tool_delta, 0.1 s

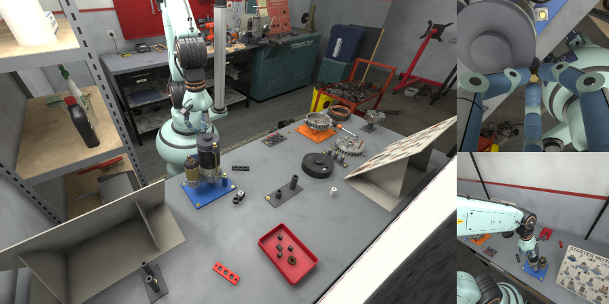R -102 403 602, 0 100 0, -69 0 72, 11, tips 0 -11 145, 13 7 147, -13 7 146. Base. Camera 658, -1 65 76, 100 1 0

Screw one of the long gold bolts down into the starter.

R500500501500500500505t500495501i501501500m499500500 B500500500
